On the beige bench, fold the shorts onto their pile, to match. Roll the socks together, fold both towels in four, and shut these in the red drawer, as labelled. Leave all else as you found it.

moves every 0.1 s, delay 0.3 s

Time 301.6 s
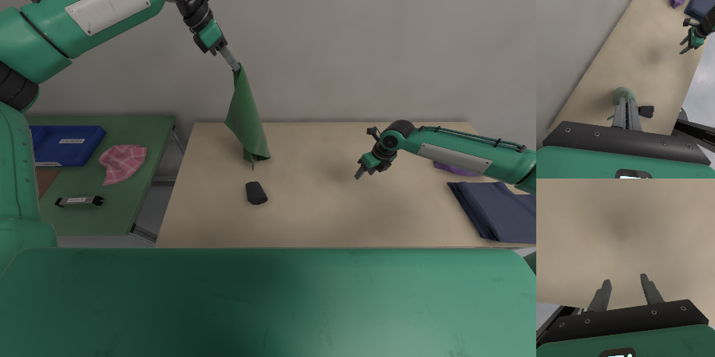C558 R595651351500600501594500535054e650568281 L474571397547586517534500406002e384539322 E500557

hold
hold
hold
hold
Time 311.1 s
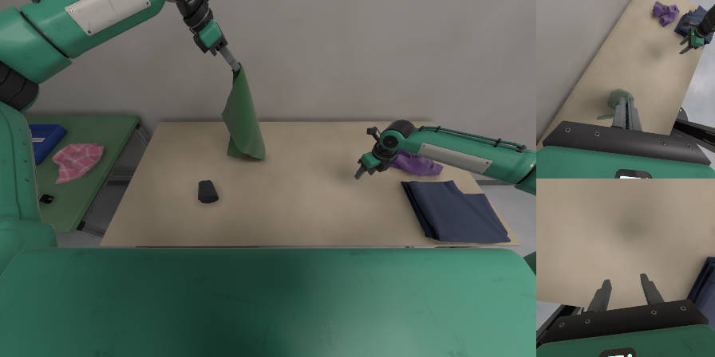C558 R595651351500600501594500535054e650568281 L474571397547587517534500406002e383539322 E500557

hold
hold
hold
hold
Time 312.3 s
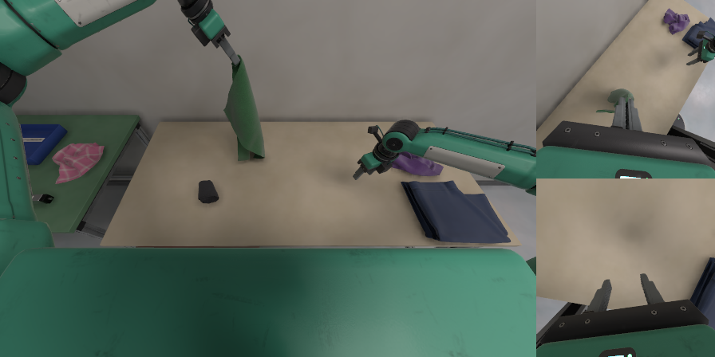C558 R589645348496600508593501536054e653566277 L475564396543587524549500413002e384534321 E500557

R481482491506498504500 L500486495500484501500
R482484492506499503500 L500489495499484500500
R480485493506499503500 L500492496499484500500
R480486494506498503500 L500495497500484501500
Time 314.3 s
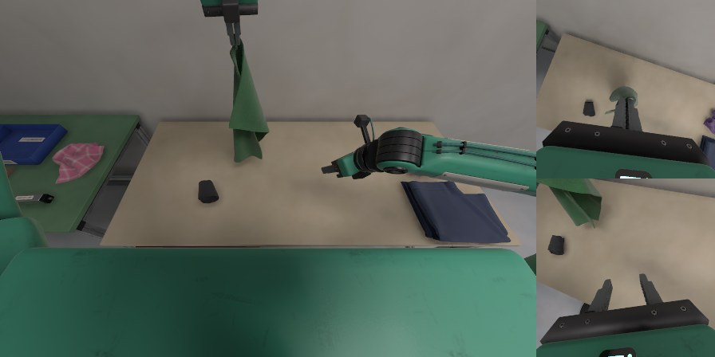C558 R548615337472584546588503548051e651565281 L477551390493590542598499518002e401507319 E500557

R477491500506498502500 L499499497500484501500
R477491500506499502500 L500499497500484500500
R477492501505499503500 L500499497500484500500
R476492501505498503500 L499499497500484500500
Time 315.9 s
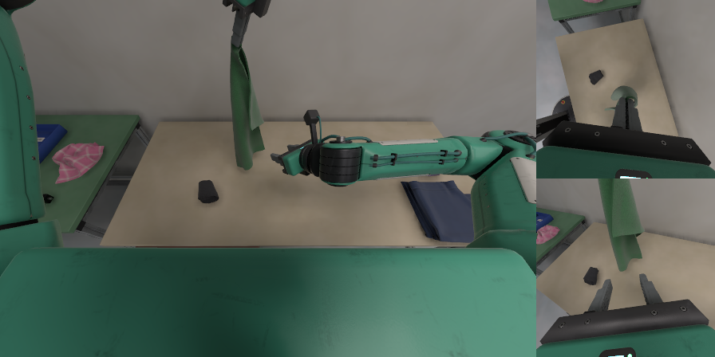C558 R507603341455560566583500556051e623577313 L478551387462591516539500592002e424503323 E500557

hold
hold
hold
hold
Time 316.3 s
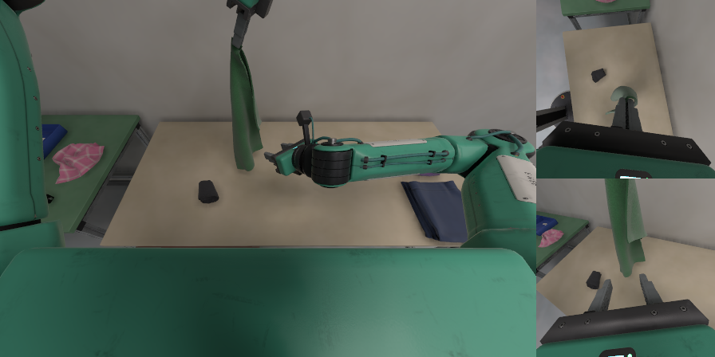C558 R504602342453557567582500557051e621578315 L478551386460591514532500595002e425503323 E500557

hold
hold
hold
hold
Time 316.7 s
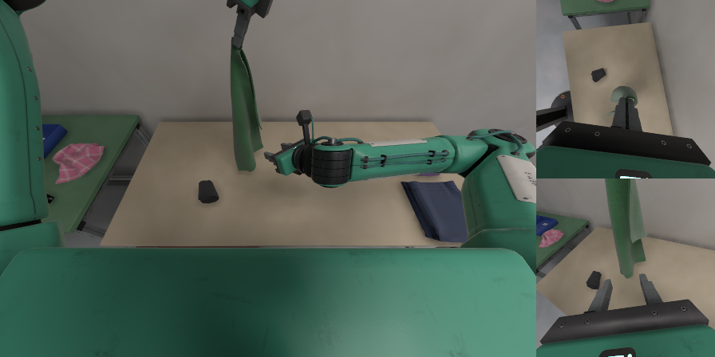C558 R504602342453557567582500557051e621578315 L478551386460591514532500595002e425503323 E500557

hold
hold
hold
hold
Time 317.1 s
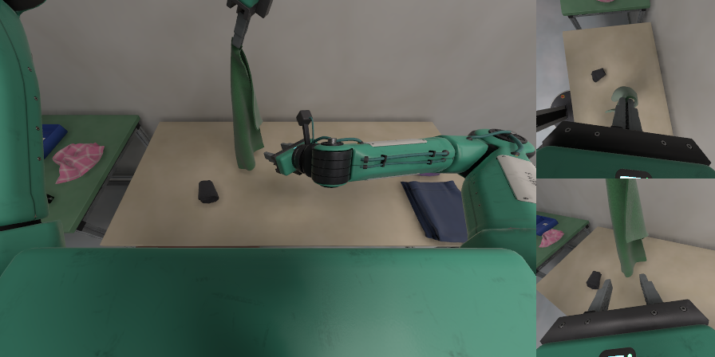C558 R504602342453557567582500557051e621578315 L478551386460591514532500595002e425503323 E500557

hold
hold
hold
hold
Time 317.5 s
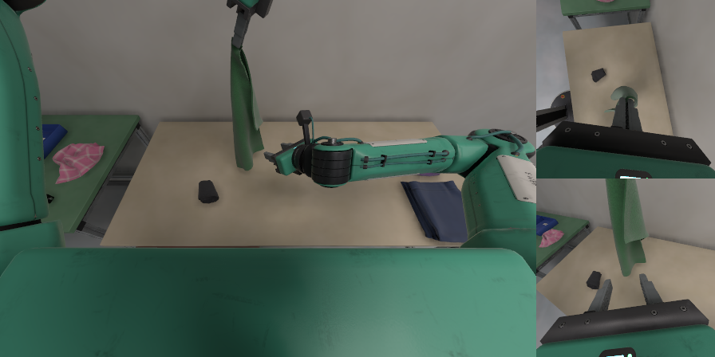C558 R504602342453557567582500557051e621578315 L478551386460591514532500595002e425503323 E500557

hold
hold
hold
hold
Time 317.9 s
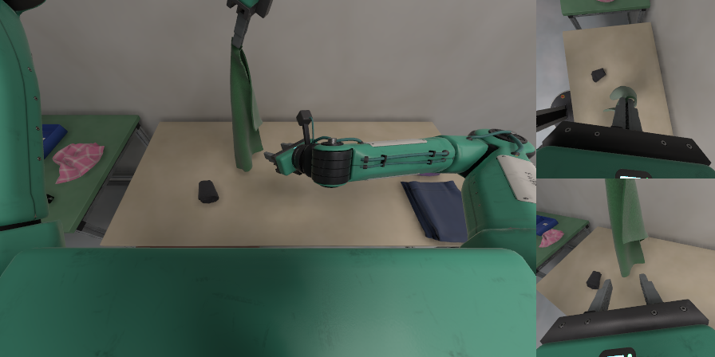C558 R504602342453557567582500557051e621578315 L478551386460591514532500595002e425503323 E500557

hold
hold
hold
hold
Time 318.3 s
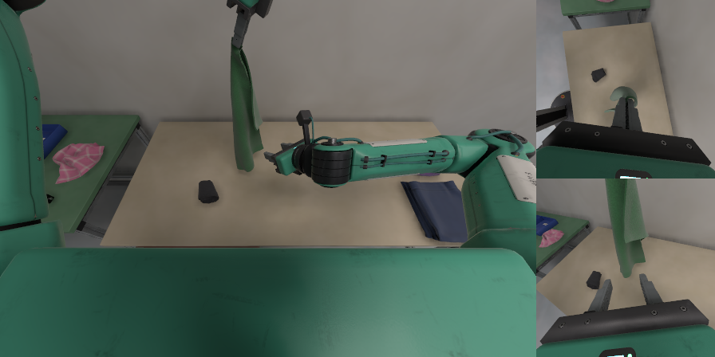C558 R504602342453557567582500557051e621578315 L478551386460591514532500595002e425503323 E500557

hold
hold
hold
hold
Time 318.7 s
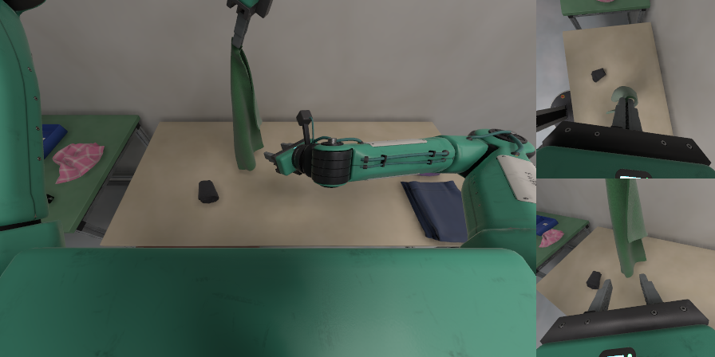C558 R504602342453557567582500557051e621578315 L478551386460591514532500595002e425503323 E500557

hold
hold
hold
hold
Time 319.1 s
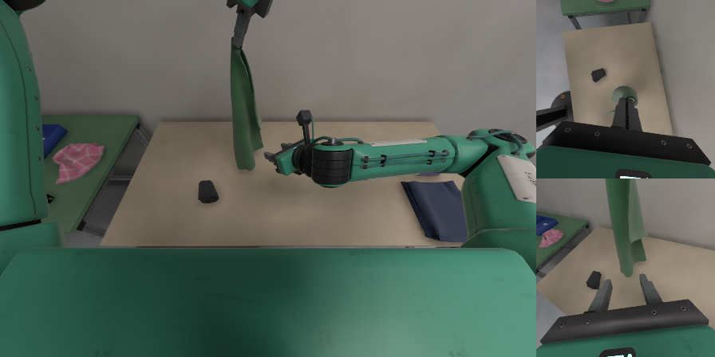C558 R504602342453557567582500557051e621578315 L478551386460591514532500595002e425503323 E500557

hold
hold
hold
hold
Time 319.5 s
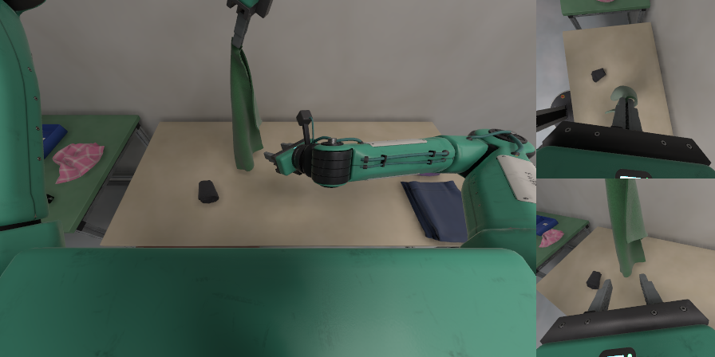C558 R504602342453557567582500557051e621578315 L478551386460591514532500595002e425503323 E500557

hold
hold
hold
hold
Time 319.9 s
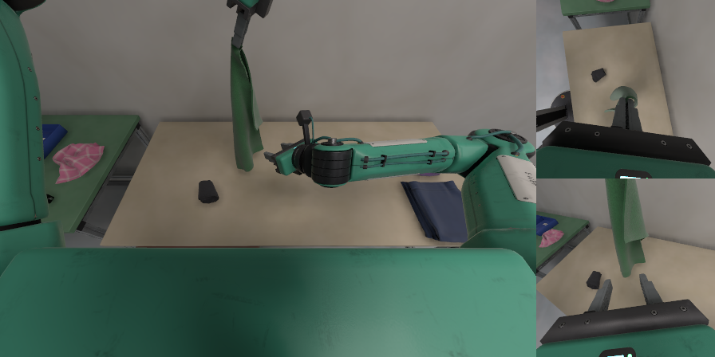C558 R504602342453557567582500557051e621578315 L478551386460591514532500595002e425503323 E500557

hold
R496499503501503499497
R492498507502507499500
R488497511503510498500
R486496515504512498495 L498499499
R484495515505514498500
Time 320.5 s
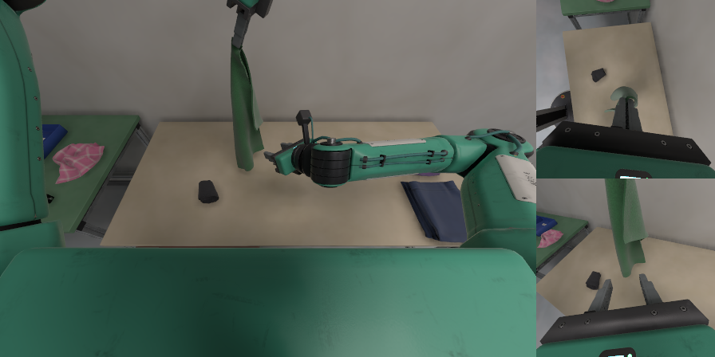C558 R503602342455557568583499555047e619579316 L478551386460591514532500595002e425503323 E500557

R485496514505514498500e459502519
R485496514505514497500e460499518
R486495514505514497495
R486495514504513498500
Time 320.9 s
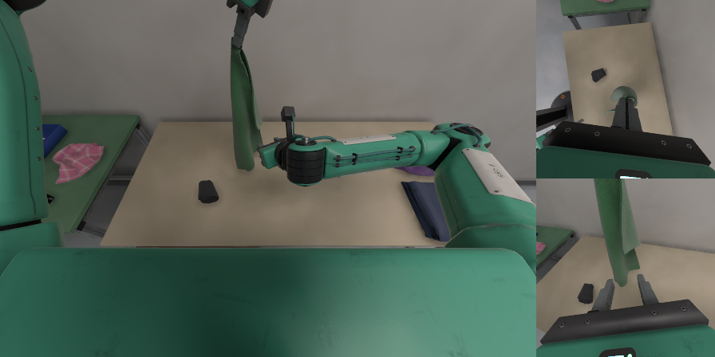C558 R498601349469554578592495540043e604581324 L478551386460591514532500595002e425503323 E500557

R486495513504513498500
R489496510504510499500
R493497506503507499500
R497498502
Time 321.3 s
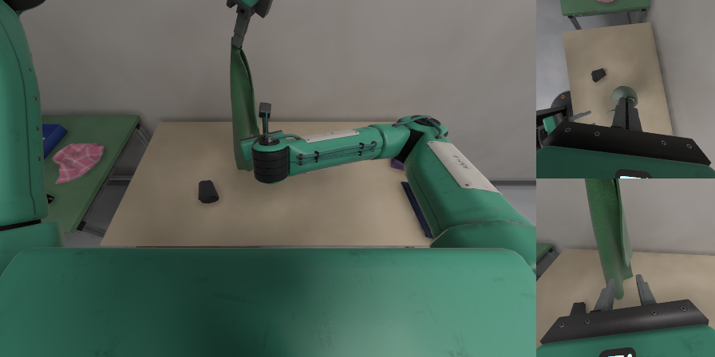C558 R492599355486550586597490522038e587582331 L478551386460591514532500595002e425503323 E500557

hold
hold
hold
hold
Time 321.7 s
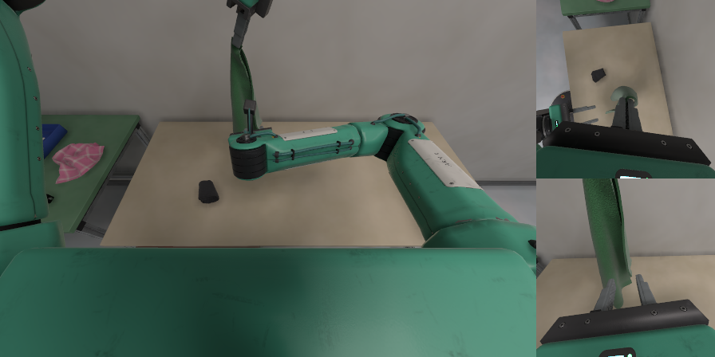C558 R488598359499546589599487508038e578582333 L478551386460591514532500595002e426503323 E500557

hold
R501499499
hold
hold
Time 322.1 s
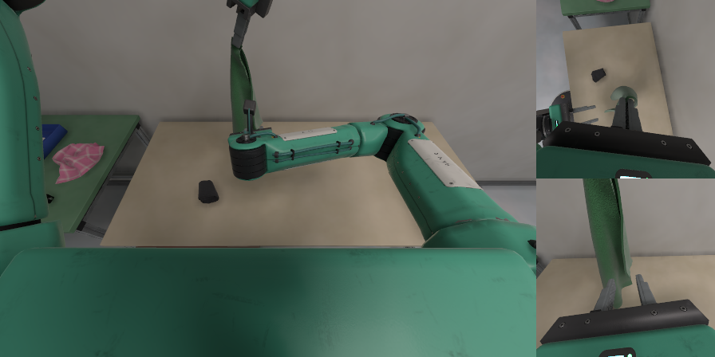C558 R488598359499546589599487508038e578582333 L478551386460591514532500595002e425503323 E500557

hold
hold
hold
hold
hold
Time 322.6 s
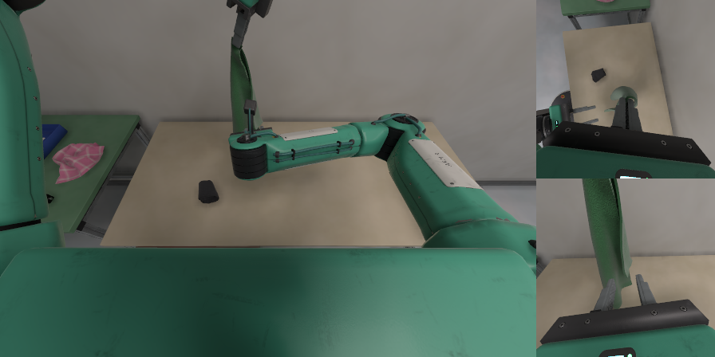C558 R488598359499546589599487508038e578582333 L478551386460591514532500595002e425503323 E500557

hold
hold
hold
hold
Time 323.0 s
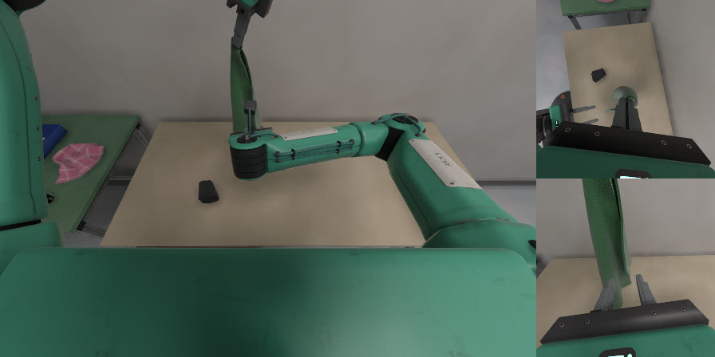C558 R488598359499546589599487508038e578582333 L478551386460591514532500595002e426503323 E500557

hold
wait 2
R503501503
R506504507
R506506512e512497499
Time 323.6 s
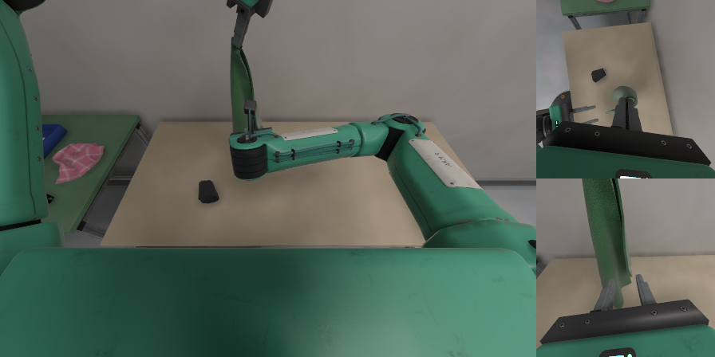C558 R488598359499546589599487508038e578582333 L478551386460591514532500595002e426503323 E500557

R505507516
R503507517
R501508516
R500506512
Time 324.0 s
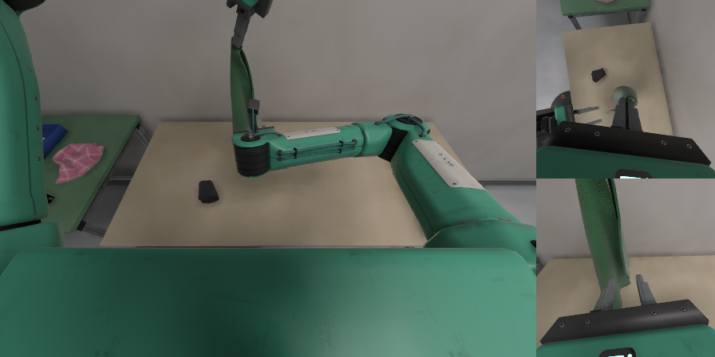C558 R490600363499546589599487508038e581581333 L478551386460591514532500595002e425503323 E500557

R500504508
R500502504
hold
hold
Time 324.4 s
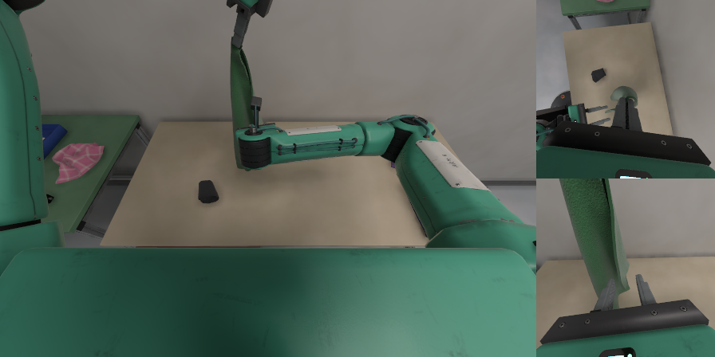C558 R491603370499546589599487508038e583582332 L478551386460591514532500595002e425503323 E500557

hold
R499499499500500500488
R498499499500500500475
R497499499
R498499499500500500487
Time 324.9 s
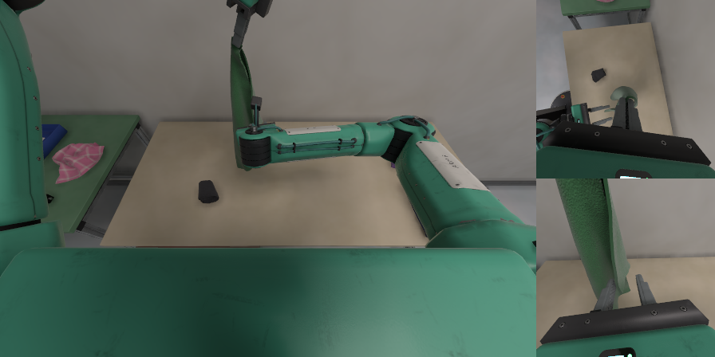C558 R491604371499546589599487508038e583582332 L478551386460591514532500595002e425503323 E500557

R498499499
R498500500
hold
R499499499
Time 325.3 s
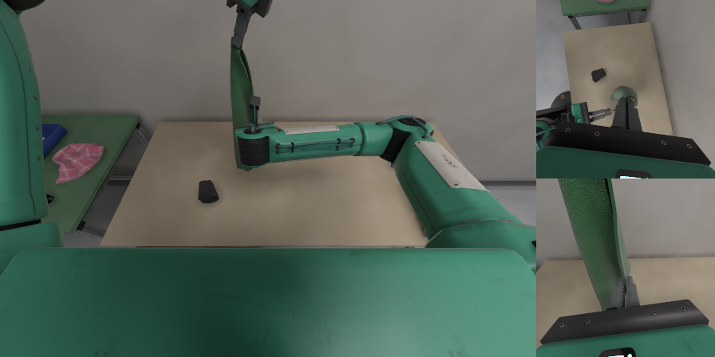C558 R490604372499546589599487508003e583583332 L478551386460591514532500595002e426503323 E500557

hold
hold
hold
hold
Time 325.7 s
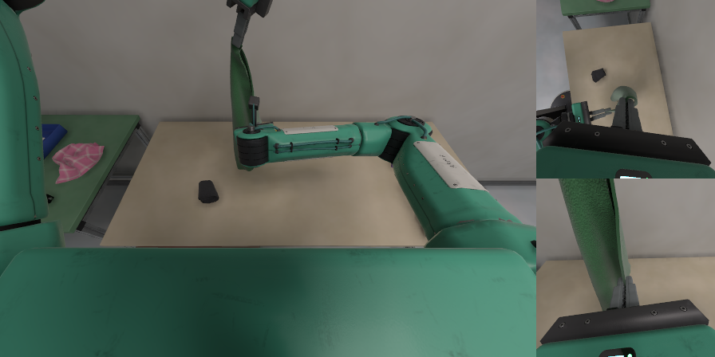C558 R489604372499546589599487508003e582583332 L478551386460591514532500595002e425503323 E500557

hold
hold
hold
hold
hold
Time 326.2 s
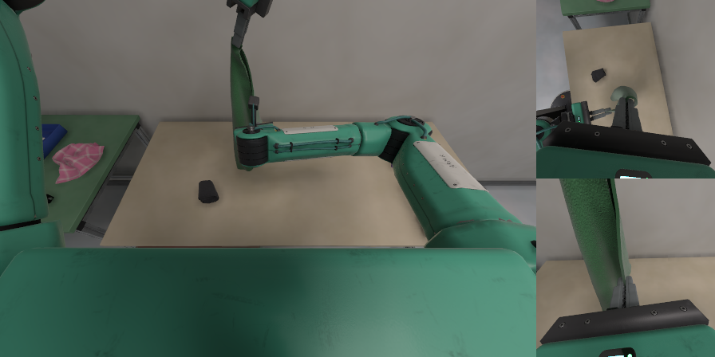C558 R489604372499546589599487508003e582583332 L478551386460591514532500595002e426503323 E500557

hold
hold
hold
R501498498
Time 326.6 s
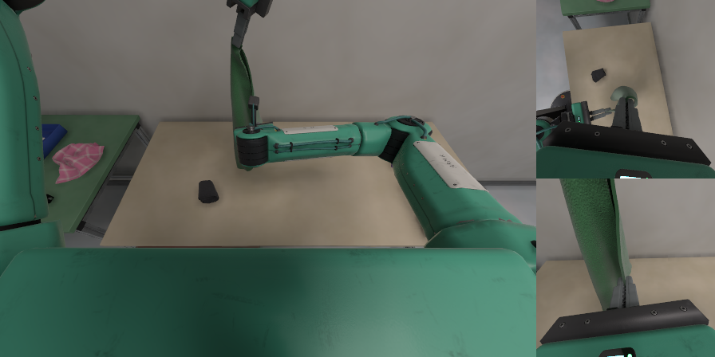C558 R489604372499546589599487508003e582583332 L478551386460591514532500595002e426503323 E500557

R505496495499499500500 L499499496500503500500
R509492492498497501500 L497499494500508500500
R513488488496495501500e522491497 L496498491500512500500e487497496
R517486485495494501500e527489495 L496498489500515500500e484496495
R518485485495494502500e529491493 L496499488500516500500e482498495
R517486486494494502500 L496499489499517500500e482500496
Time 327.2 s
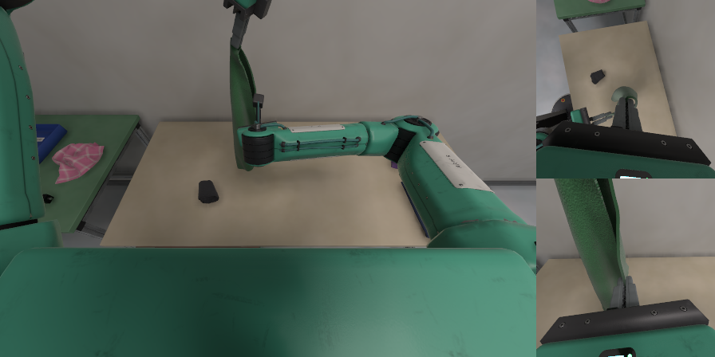C558 R492602370496548588599488511003e585582331 L477551385461591517540500592002e423503322 E500557

R516486486494493502500 L496499490499517500500e482501496
R515487486494493502500 L496499489500517500500e481502495
R514487487495494502500 L497499488500516500500e482503495
R513486487495494502500 L497499488499516500500e482503495
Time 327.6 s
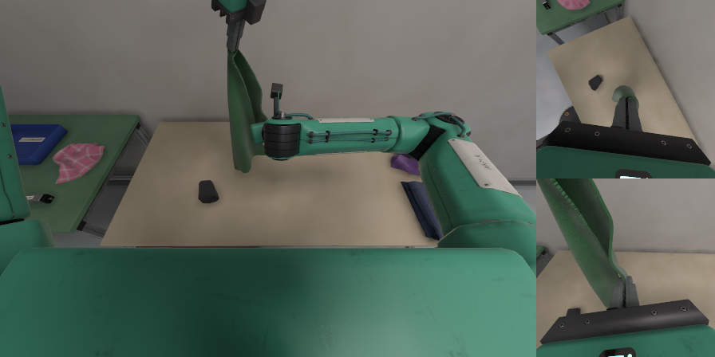C558 R500596364486555582597492521003e597578329 L476551381466591526562500579002e415501320 E500557

R512487488495493501500 L497499488499517499500e482502495
R511489489494493501500 L497499488500517500500e481504495
R510489489495492500500 L497499488500517500500e483505496
R510489489496491499500 L498500488499517500500
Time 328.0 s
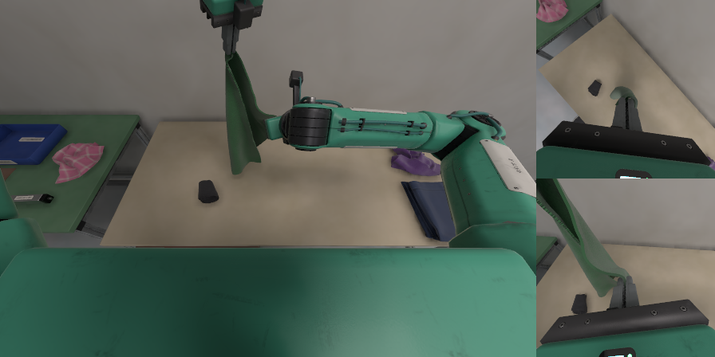C558 R506590358477561576595497531003e608574325 L474551376474591533579500561002e406501317 E500557

R510489489496491498500 L498500487499516500500
R510489490496491497500 L499500487499516500500
R510489490496491497500 L498500487499517500500
R509489491496491497500 L498501487499517499500
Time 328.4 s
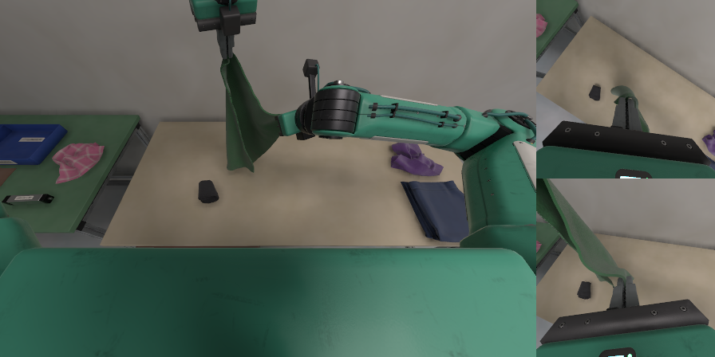C558 R511586354469567568590499543003e617570320 L473551371484591538592501538002e398502314 E500557

R509490491496490497500 L498502486499517499500
R508491491496490497500 L498503486498517500500e486507495
R508491491496491497500 L499502486499517500500
R508490491496491497500 L499502486499517500500
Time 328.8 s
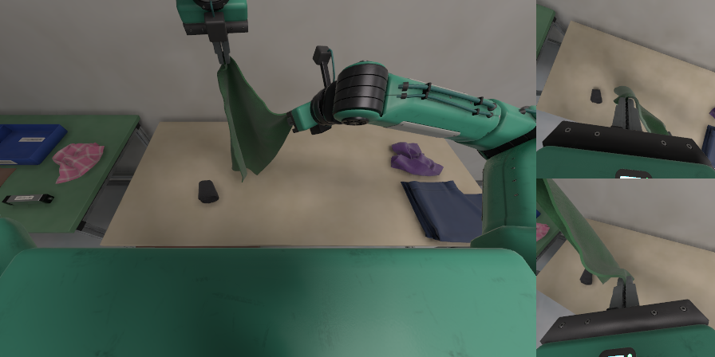C558 R515582350463572559584498555003e624565315 L473552366494591540599500514002e390506312 E500557

R507491491496491497500 L499503486499517500500
R506492491497491497500 L499503486499517500500
R505492491497491497500 L499503486499516500500
R505492491496490497500 L500503485499516500500
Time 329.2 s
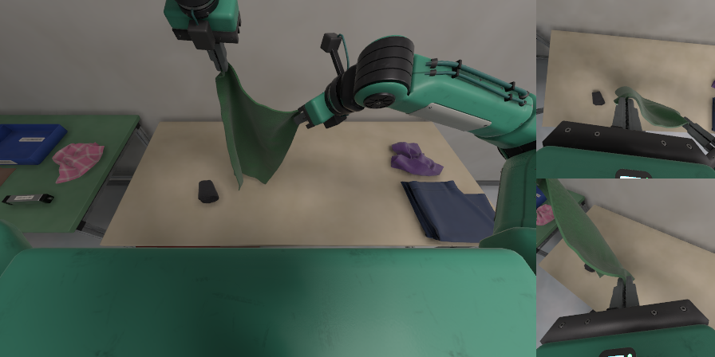C558 R519578347459577549575498566003e629561311 L472553361504592539599501487002e383509310 E500557

R504492490496490497500 L500503485499517500500
R503493490496491497500 L500503485498517500500e489508496
R503494491497491496500 L499503485498517501500
R502494491497490495500 L499503485499517502500
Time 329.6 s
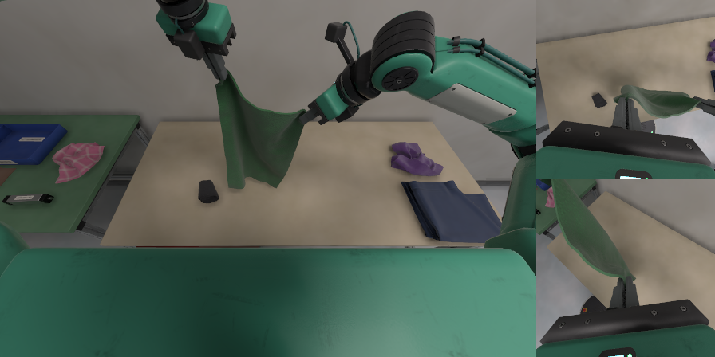C558 R521574343456582538565499576003e632559309 L472555355514592536593501463002e378513308 E500557

R502494490497490494500 L499503485498516502500
R502494490498490494500 L499503485498516502500
R502494491498490494500 L499504485498516503500
R501494491498491494500 L499504485498516503500
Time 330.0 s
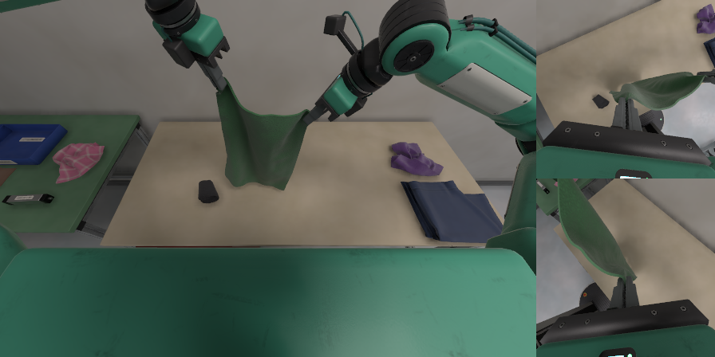C558 R523572339457586528553499585003e632557309 L472556349520593529580501440002e374517307 E500557

R501494490498491494500 L499504485498517503500e498505501
R502494490498490494500 L499504485498517503500e499504501
R502495490498490494500 L499505485498517503500e499505502
R502495490499490494500 L499505485498516503500
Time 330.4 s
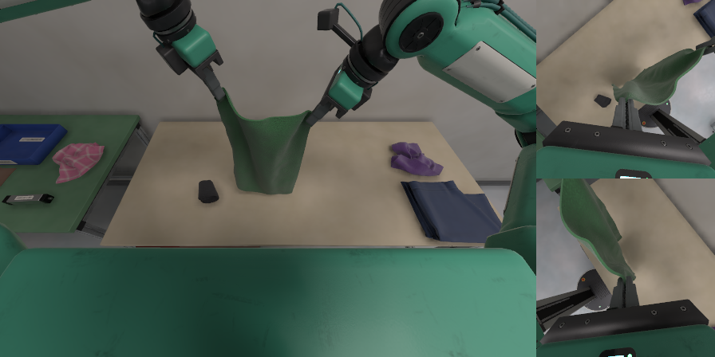C558 R524570336462591519540497592003e630554311 L472558343523595521563502422002e372520306 E500557

R502495491499490493500 L499504485498516503500
R502496491498491494500 L499505485498517503500
R501496491498491494500 L499505485498517503500
R502495490498490494500 L499505485498516503500
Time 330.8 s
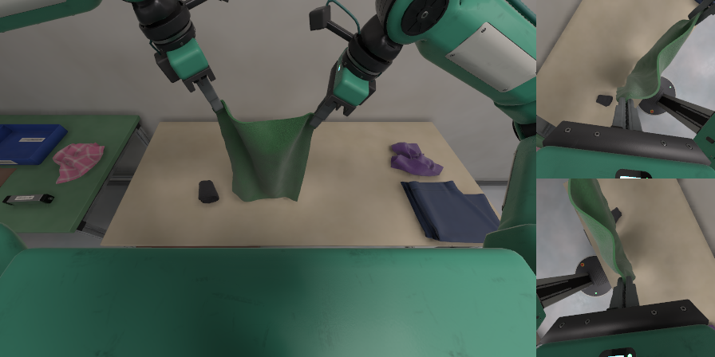C558 R525568332469594512526496597003e627551313 L472561337522597513541502409002e371522307 E500557

R502496490498490494500e493493505 L499505485498516503500
R502497491498490494500e492492505 L500505485499516502500e502504503
R501497493498493495500 L500504488499513502500e501501502
R501497494499495497500 L499503492499509502500
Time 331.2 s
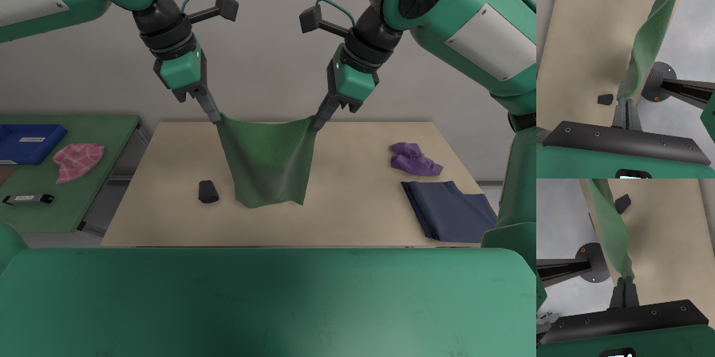C558 R525566328477597505511498599003e624548316 L471564331520598504517501401002e371524308 E500557

L500501495
R500499498500499499500 L500499498500501500500
L500499499
hold
